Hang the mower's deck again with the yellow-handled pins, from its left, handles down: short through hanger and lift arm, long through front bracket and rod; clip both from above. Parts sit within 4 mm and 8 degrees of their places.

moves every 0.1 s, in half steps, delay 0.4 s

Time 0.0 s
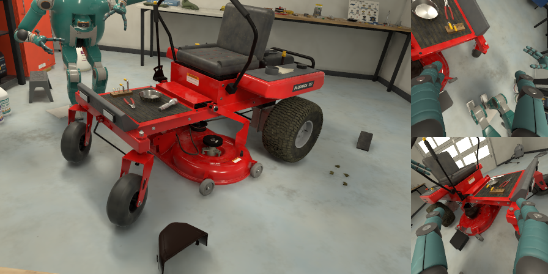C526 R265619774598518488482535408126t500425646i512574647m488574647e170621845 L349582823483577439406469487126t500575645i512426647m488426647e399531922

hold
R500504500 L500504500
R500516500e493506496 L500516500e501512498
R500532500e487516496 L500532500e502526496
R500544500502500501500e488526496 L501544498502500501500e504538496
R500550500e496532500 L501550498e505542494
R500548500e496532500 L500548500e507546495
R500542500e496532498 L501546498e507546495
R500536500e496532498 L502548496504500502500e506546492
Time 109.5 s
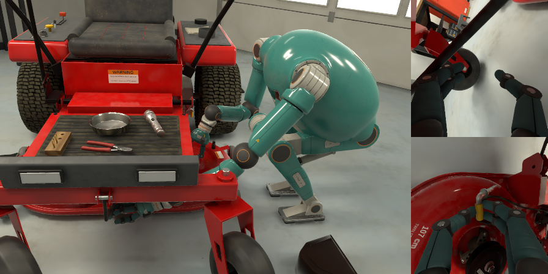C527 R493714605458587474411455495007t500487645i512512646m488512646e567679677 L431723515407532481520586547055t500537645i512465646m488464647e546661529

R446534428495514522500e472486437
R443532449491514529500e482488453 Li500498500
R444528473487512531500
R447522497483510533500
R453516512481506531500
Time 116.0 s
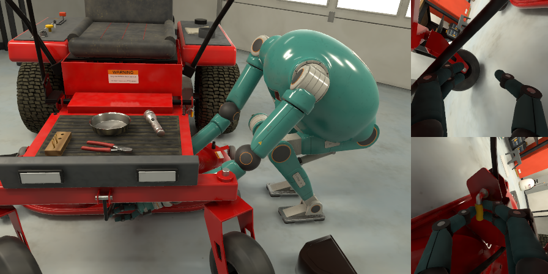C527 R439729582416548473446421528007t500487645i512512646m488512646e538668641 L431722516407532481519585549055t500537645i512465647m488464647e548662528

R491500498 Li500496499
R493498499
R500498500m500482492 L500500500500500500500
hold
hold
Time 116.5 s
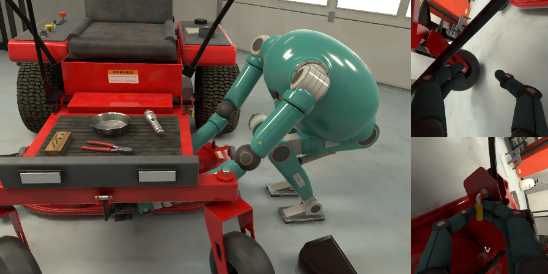C527 R436730582417548473445421528007t500487645i512511646m488511646e536666639 L431722516407532481519585549055t500537645i512465647m488464647e548662528

hold
hold
Li500496501
R500498500t500518492i500485494m500486494
Rt500506497i500495498m500495498
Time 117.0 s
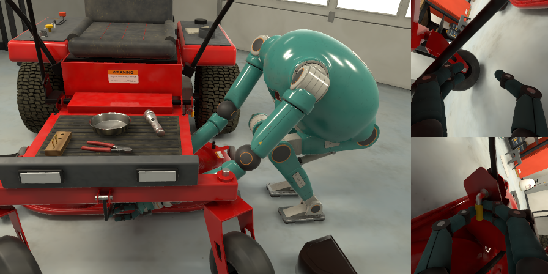C527 R436730582417548473445421528007t500487645i512511646m488511646e536666639 L431722516407531481519585549055t500537645i512465646m488464647e548662528

Rt500499500i500501500m500501500
R498498499t500498500i500502500m500502500
Rt500497500i500503500m500503500
Rt500497500i500504500m500504500
Rt500492500i500508500m500509500 Li500498500
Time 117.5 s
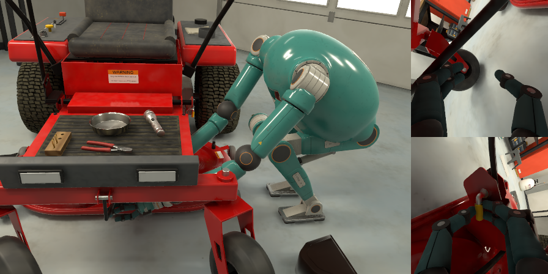C527 R436730582416548473446421528008t500486645i512512646m488512646e536666639 L431722516407532481519585549055t500537645i512464647m488464647e548662528

Rt500491500i500508500
Rt500494500
Rt500498500
R502502501
R506508500 Li500498499
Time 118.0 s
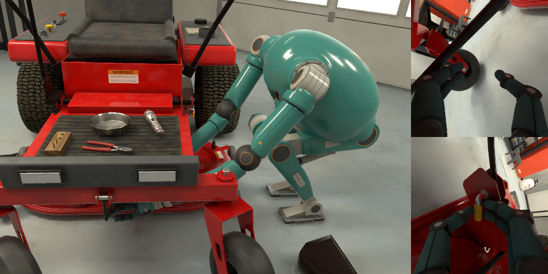C527 R436729581416548473446421528019t500481645i512517646m488517646e536666639 L431722516407532481519585549055t500537645i512464647m488464647e548662528

R510516498
R513522498 Li500498499
R515528497t500501500 Li500498500
R518530497
R517526496503500500500
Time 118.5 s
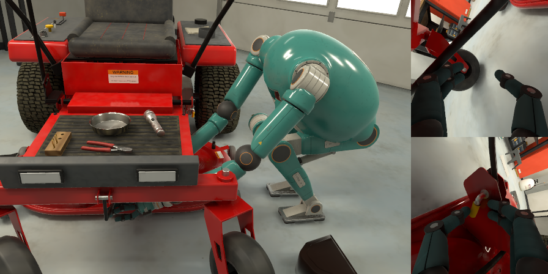C527 R437730582416548473446421528030t500475645i512522646m488522646e536666639 L431722516407532481519585549055t500537645i512464647m488464647e548662528

R510516495
hold
R500500503
R502498504 Li500497501
R510492503
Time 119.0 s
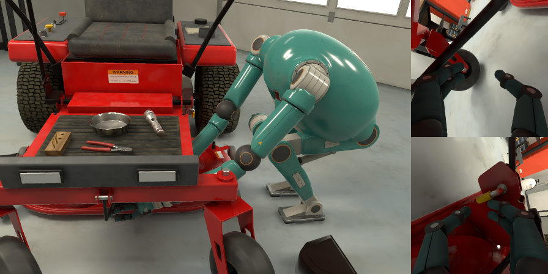C527 R441737581416548474446421528030t500476645i512523646m488522646e535664635 L431722516407532481519585549055t500537645i512465646m488464647e548662528

R521486500
R524482494499500502500
R520482486
R510486485
R499490486
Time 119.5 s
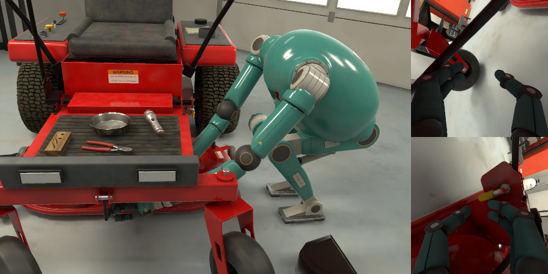C527 R442737581416548474446421527029t500476645i512523646m488522646e537665636 L431722516407532481519585549055t500537645i512464647m488464647e548662528

R491496492
R487500497 Li500499499
R487500500
R490500499
R494500498
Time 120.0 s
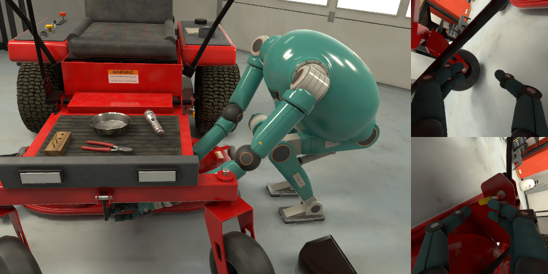C527 R446734578416548474446421527029t500476645i512523646m488522646e543669637 L431722516407532481519585549055t500537645i512464647m488464647e548662528

R500500500
R510500501i500501501
R516500503
R513500500
hold
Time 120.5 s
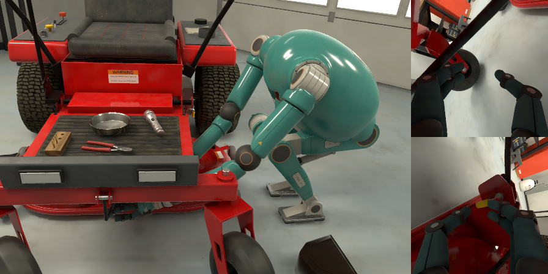C527 R443733577416548474446420528029t500476645i512522646m488522646e539666635 L431722516407532481519585549055t500537645i512465646m488464647e548662528

Li500497501
hold
R504498501 L504500501t500496500i500503501m500504500
R523486507 L532504506t500493500i500507500m500507500
R547474513500498500500 L563506506500500500500t500493499i500506499m500506499
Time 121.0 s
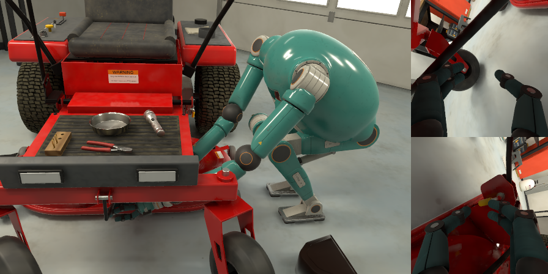C527 R445733577416548473446421528030t500476645i512523647m488522646e542668637 L431722516407532481519585549055t500537645i512465646m488464647e548662528

R559468521501496498500 L584504503502498501500t500483496i500513497m500513497
R565466529501492498500 L592492509503498503500t500474491i500520494m500521494
R569466540500486497500e552528591 L598484517502498504500t500498501i500504500m500503500
R568468550501482496500e535518611 L599476526503498505500m500497502
R566470556501478496500e523508619 L598468533506498505500
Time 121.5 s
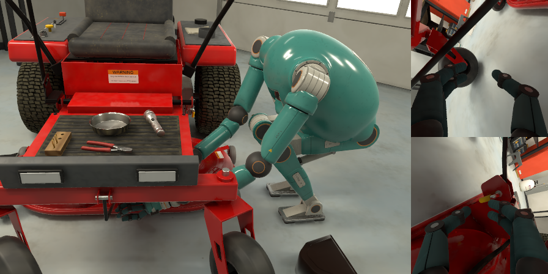C527 R453730579417548473445421527030t500476645i512523647m488522646e549673642 L441722517407532481519585550043t500530645i512470647m488470646e559669528

R563472559501478496500e516496618 L595464536508498506500
R563474559503480497500e514486611 L592462536506498508500i500498501
R564474557503484497500 L590458536506498508500e596498510
R566472556503488497500 L589458534508498506500e593492508
R568470552501492498500 L592458531512500505500e594486503
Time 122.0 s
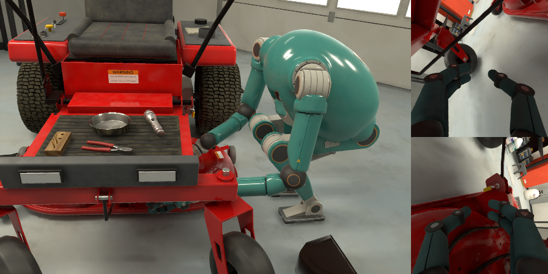C527 R472722591424552461438423516030t500476645i512523647m488522646e562679667 L467717524406530481515583554032t500525645i512476646m488476646e590678525

R571472549501494498500 L594458525513502503500e595478496
R571472549501496498500 L598460514516504500500e596466482
R572470548501496498500 L599462507518506497500e594454469
R572470548503498500500 L598464499519508496500e591440454
R572470545 L598466489522512492500
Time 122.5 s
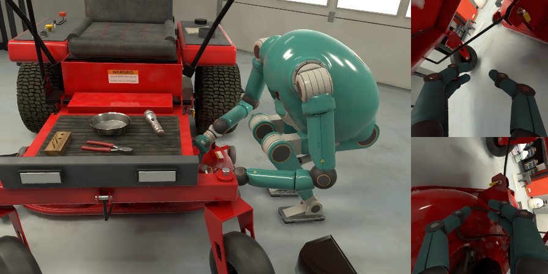C527 R491714606431555453435425507030t500476645i512523647m488522646e569674694 L493706533405527482511578561033t500526645i512475647m488475646e617676526

R572470545 L599468479525514489500
R567472541502500501500 L590470474524514487500
R557476535 L570478476519512487500
R542484525 L547486482512508489500
R521492512 L522494490
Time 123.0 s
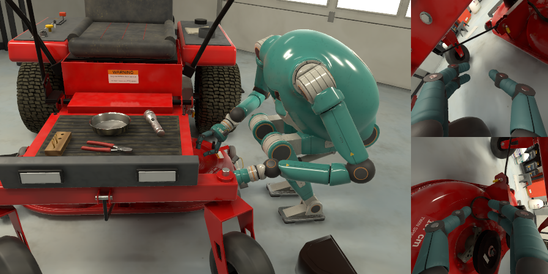C527 R511706619433557452434425504030t500476645i512523647m488522646e585666709 L521696533406534496520564574033t500526645i512475647m488475646e642661514

L505498497
L500502500500500500500
L500502500
B500500499
B500500493
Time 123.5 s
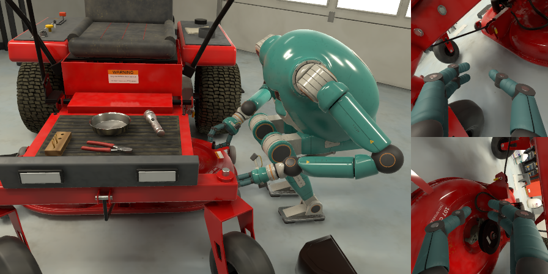C527 R523701625433557453434425503030t500476645i512523647m488522646e600658717 L535691528410543508531552579033t500526645i512475647m488475646e653641500

B500500483
B500500471
B500500461
B500501452
B500501444
B500501437
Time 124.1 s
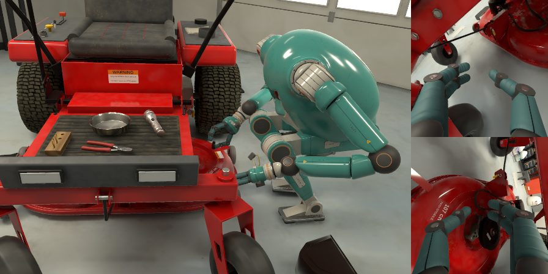C527 R523701629431557455434425505030t500476645i512523647m488522646e602658717 L532692532410543511534552578033t500526645i512475647m488475646e651641499

B500500431
B500500426
B500500423
B500501423
B500501423
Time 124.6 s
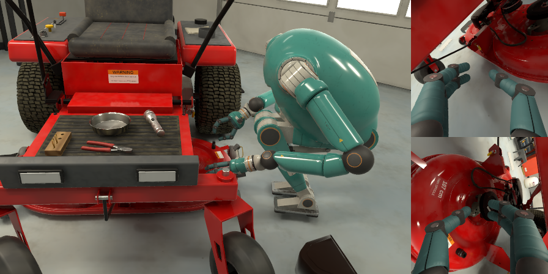C527 R529701650424557470437425519030t500476645i512523647m488522646e623658720 L517692553414543529550552569033t500526645i512475647m488475646e629641497

B500501424
B500500427
B500500432
B500501438
R500500498 B500501446
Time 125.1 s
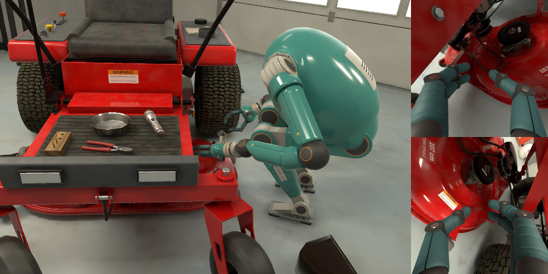C527 R544701676418557494445425536030t500476645i512523647m488522646e654658716 L505692587427543553568552552033t500526645i512475647m488475646e596641501

B500500455
B500500464
B500500474
B500500485
hold
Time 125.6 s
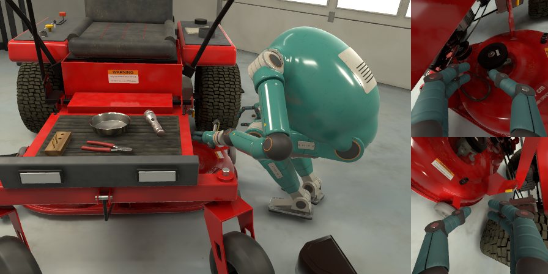C527 R562701694419557513455425548030t500476645i512523647m488522646e679658706 L503692616441543569578552534033t500526645i512475647m488475646e569641512

hold
L513476466509500505500t500499500i500502500m500501500 B500500500
L524452430517498508500t500497500m500502500
L526442413518498510500t500489497i500509498m500508498
L518440415518498510500t500498500i500502500m500502500
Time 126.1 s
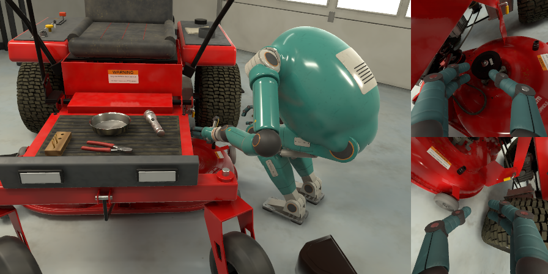C527 R568701698420557519459425551030t500476645i512523647m488522646e687658701 L504692625446543573580552529033t500526645i512475647m488475646e561641517

L510436418517496508500t500490497i500509498m500508498
L504434419517494508500t500504502i500498501m500498501
L497432422517492508500
L487430423515492506500
L475428427513490504500e534468509
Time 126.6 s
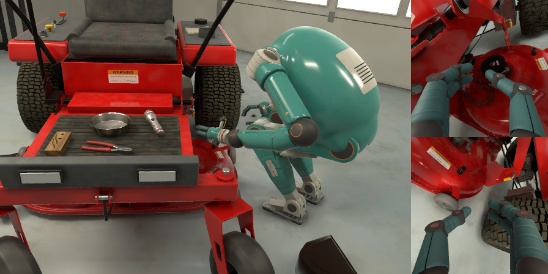C527 R568701698420557519459425551030t500476645i512523647m488522646e687658701 L508678606442529577576553537023t500520644i512480646m488480646e590630517

L468428432512490502500t500501500e519474503
L460430437510488503500e506478497
L453432440508486501500e495478491
L445434441508486499500e487478484
L439438442508484497500
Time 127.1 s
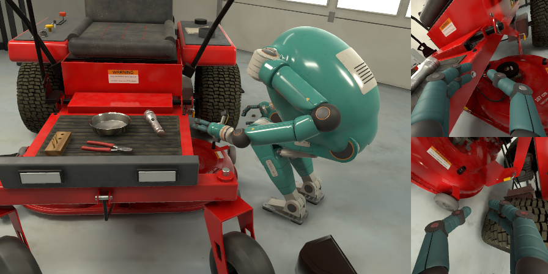C527 R568701698420557519459425551030t500476645i512523647m488522646e687658700 L505658585436516575570551550027t500523646i512479647m488478646e606618521

L433444443506480497500
L431452443503478495500
L425458444503476493500
L421466447503474493500
L415472448503472493500
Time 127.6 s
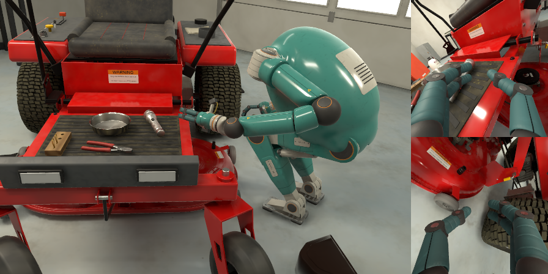C527 R568701698420557519459425551030t500476645i512523647m488522646e687658701 L490640568427512567564546562027t500523646i512478647m488478646e603610517

L414478450501470492500
L410486451501468490500
L410492453500468488500
L408496455502468488500
L407498457502468488500
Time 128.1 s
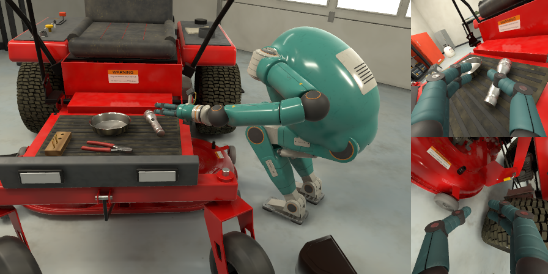C527 R568701698420557519459425551030t500476645i512523647m488522646e687658701 L468631553414516549551540576027t500523646i512478647m488478646e591604510

L409504457502468488500
L408506455503470490500
L408508455501474490500
L406510455503476490500
L408514453503478490500
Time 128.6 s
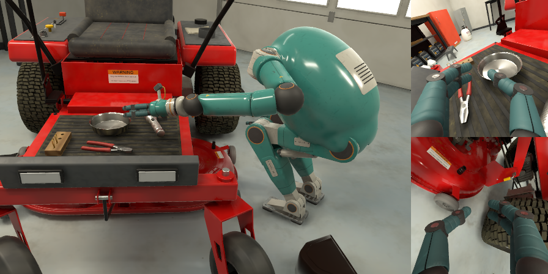C527 R568701698420557519459425551030t500476645i512523647m488522646e687658701 L442629540406527523531534589027t500523646i512478647m488478646e569597504

L410518451501480490500
L416520454501484492500
L425520458501488494500
L442518464
L458514474499496496500e459502520
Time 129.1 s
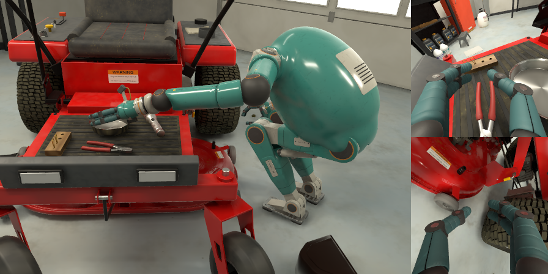C527 R568701698420557519459425551030t500476645i512523647m488522646e687658701 L417632527407536502513529595027t500523646i512478647m488478646e544592506

L471510482
L480508489
L491504493
L497502496
L500500500
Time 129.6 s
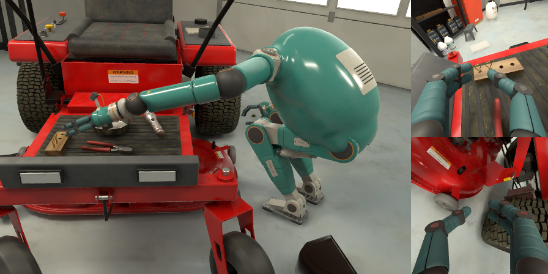C527 R568701698420557519459425551030t500476645i512523647m488522646e687658701 L400637517409540495507528596027t500523646i512478647m488478646e525590513

hold
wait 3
R500502500 L477498497508498499500t500499500i500501500
L457494494514496500500t500492498i500506499m500505499
L451500495512498500500t500496500i500504500m500503500
L455510495508498499500t500493498i500505499m500505499
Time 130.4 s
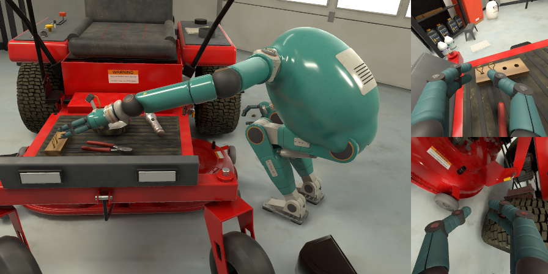C527 R568701698420557519459425551030t500476645i512523647m488522646e688658701 L398638516409540495507529596027t500523646i512478647m488478646e523590514

L471514498t500486494i500512496m500511496
L492514499t500498500i500502500m500501500
L500514498t500494498i500505498m500504499
L500516500t500509504i500494502m500496503
L500514502m500497502
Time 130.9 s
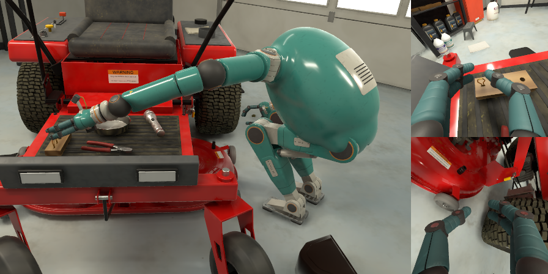C527 R568701698420557519459425551030t500476645i512523647m488522646e688658701 L388639515409542497506520598017t500517644i512483646m488482646e511587522

L500512500
L502514500
L500508500
L500504500
hold
